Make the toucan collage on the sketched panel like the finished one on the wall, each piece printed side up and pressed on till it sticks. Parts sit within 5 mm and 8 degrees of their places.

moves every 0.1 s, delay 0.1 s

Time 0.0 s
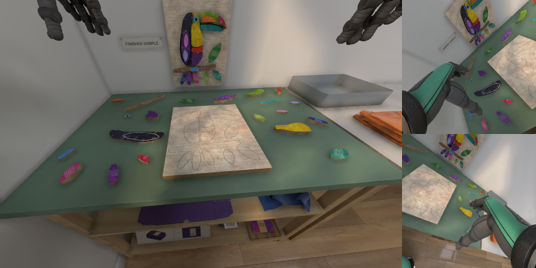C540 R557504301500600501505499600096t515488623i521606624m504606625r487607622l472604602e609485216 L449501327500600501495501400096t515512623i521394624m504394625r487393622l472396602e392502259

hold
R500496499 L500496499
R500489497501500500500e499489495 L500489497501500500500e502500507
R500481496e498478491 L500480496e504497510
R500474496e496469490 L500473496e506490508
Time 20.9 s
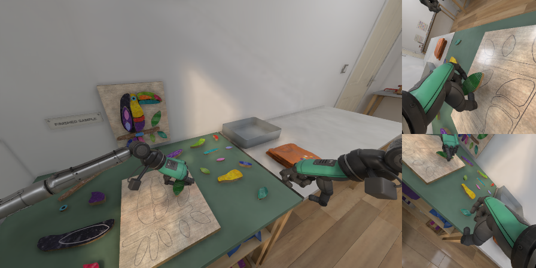C529 R571585316499600500440500580025t516520606i517575608m506543574r490540566l479539560e628546224 L480607344502596526400500510022t517479606i517427607m506456565r490458558l478458552e396561278

L503503497m500500502r500500501l500501501
Lr500500502l500501502
Lm500500502
L500501500m500500502
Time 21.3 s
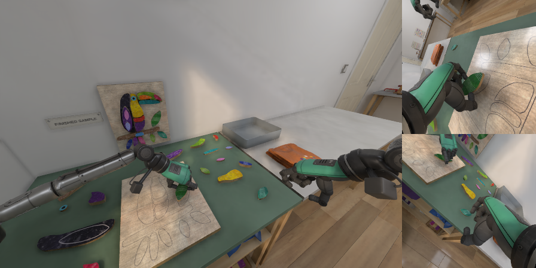C529 R571585316500600500440500580025t516520606i517575608m506543574r490540566l479539560e628546224 L483609342504597525401500515023t517479606i517427607m506456566r490458558l478459553e397562278

L501507500500498500500
L503513500501497500500
L503514500
L501512500
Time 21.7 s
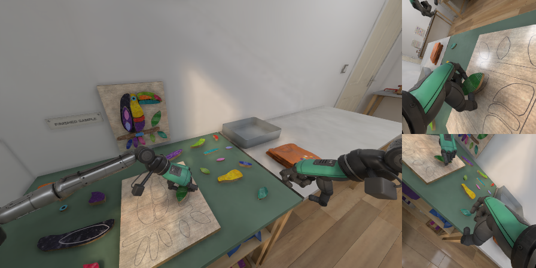C529 R571585316500600500440500580025t516520606i517575608m506543574r490540566l479539560e628546224 L483612342503597526401500513023t517479607i517427607m506456568r490458560l478459554e398563278

L500510500
L500508500
L500504500
hold
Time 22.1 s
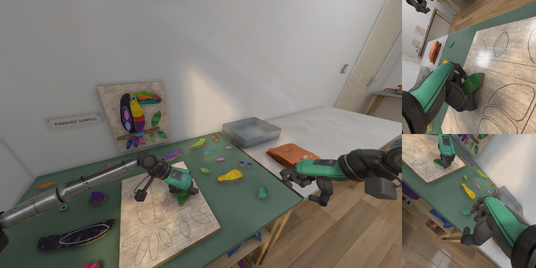C529 R571585316500600500440500580025t516520606i517575608m506543574r490540566l479539560e628546224 L483617342503596526401500513023t517479607i517427607m506456568r490458560l478459554e398565278

hold
Lt500499500i500501500
Lt500499500i500501500
Lt500501500i500499500
Lt500502500i500498500
Lt499503500i500497500
Lt498503500i500497500
Lt498503501i500496501
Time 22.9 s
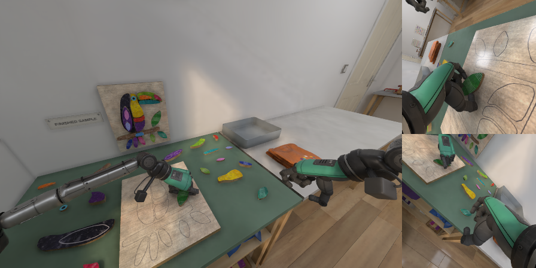C529 R571585316500600500440500580025t516520606i517575608m506543574r490540566l479539560e628546224 L483617342503596526401500513026t516482606i517425606m506456568r490458560l478459554e398565278

Lt500503501
Lt501502500i499497501
Lt500502500
L500496500t501501500
L500487500t501501500
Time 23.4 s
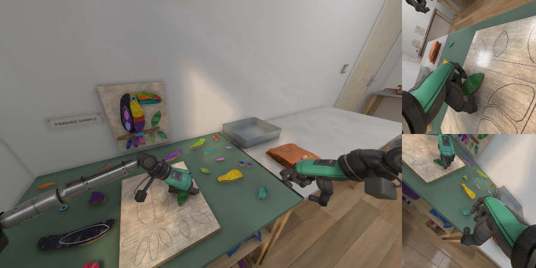C529 R571585316500600500440500580025t516520606i517575608m506543574r490540566l479539560e628546224 L483617342503596526401500513030t515484607i516423607m506456568r490458560l478459554e398565278

L496484501t501500500m500500501r500500501l500500501
L490489501i500501500m500500504r500500502l500500502
L485498501t500499500m500500505
L483503502r500500502e492496494
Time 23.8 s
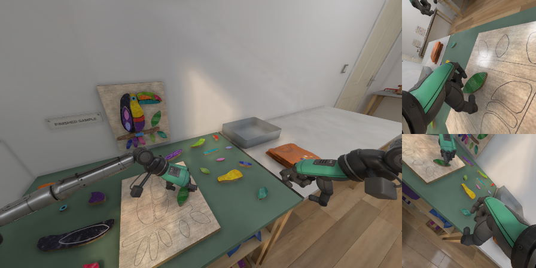C529 R571585316499600500440500580025t516520606i517575608m506543574r490540566l479539560e628546224 L482612342503596526401500513031t516485607i516422607m506456569r490458561l478460555e397564277

L486505502m500500502r500500502l501500502
L493505501m500500501r500500502
L499505499r500500502
L501504499m500500501l500500501
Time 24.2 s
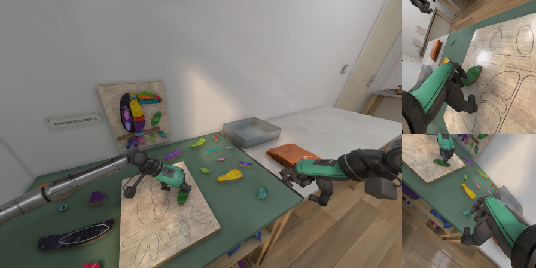C529 R571585316500600500440500580025t516520606i517575608m506543574r490540566l479539560e628546224 L476614343503596526401500513030t516484607i516422607m506456573r490458563l478460558e394563275

L500503500r500501501l500501501
L500503500r500501501
L499504500
Li500499502r500501501l501500501
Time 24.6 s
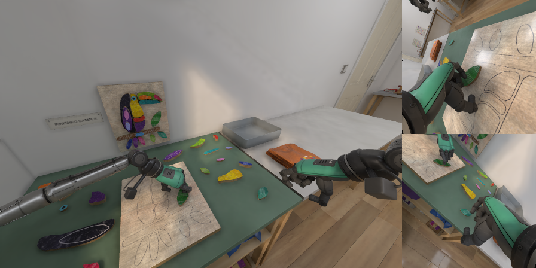C529 R571585316499600500440500580025t516520606i517575608m506543574r490540566l479539560e628546225 L476615343503596526401500513029t516484607i516423606m506456574r490459565l478460559e394563275

L499503500
Ll501500501
hold
L499500500t501494499i500504501
L499493500
L495489506499495500500i501505500
L489487515499486500500t499500500i500501500
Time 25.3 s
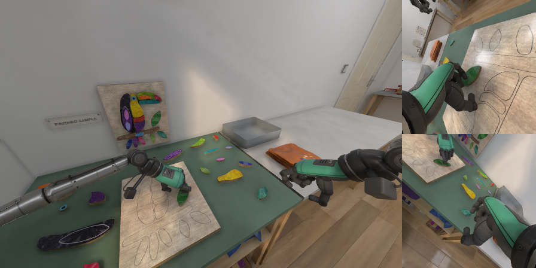C529 R571585316500600500440500580025t516520606i517575608m506543574r490540566l479539560e628546224 L476614343503597526401500513024t517480606i516426608m506456574r490460566l479461560e394563275

L479491525498475500500t499500500i500502499m500500499r500500499l500500499
L469495534497467500500t500501500i500502500m500501500r500500501l500501500
L460498537497462500500t500502500i500501500r500500501
L456499536497460499500t501498500i501504500m500500499r500500499l500500499e494491497
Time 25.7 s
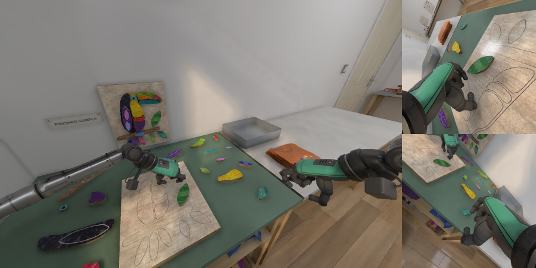C529 R571585316499600500440500580025t516520606i517575608m506543574r490540566l479539560e628546224 L470611350498597523401500488022t516479606i517428607m506456574r490460565l479461559e393561275

L452500533497459498500t500499500i500501500m500499500r500499500l500499500
L449500530498459498500t500496499i500502499m500500499r500499498l500499499
L447500526498459498500t500499500i499499500m500500501r500500501l501500501
L444501522499459498500
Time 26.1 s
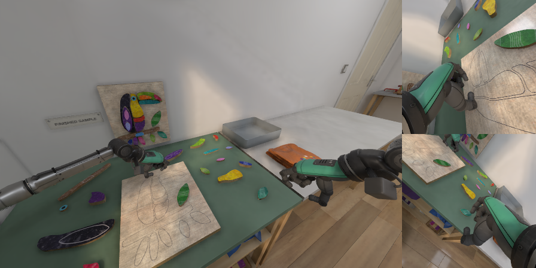C529 R571585316499600500440500580025t516520606i517575608m506543574r490540566l479539560e628546224 L451611364489598514423500436019t516478606i517431607m506456574r490460566l478461559e391558273

L442501518499459498500
L440502514499459498500
L440501509499458497500
L440502504500458497500e496496496
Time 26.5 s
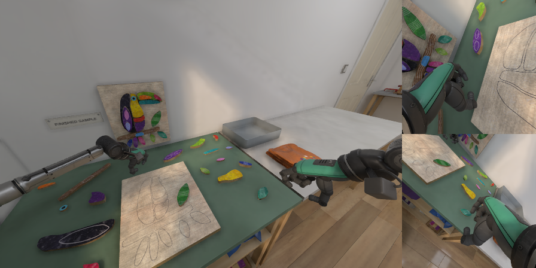C529 R571585316500600500440500580025t516520606i517575608m506543574r490540566l479539560e628546224 L425611374488599503479500402019t516477606i517430607m506456574r490460566l479461560e389558272

L440502500501459498500
L440501496501459498500
L441501491501459497500
L442501487502459498500
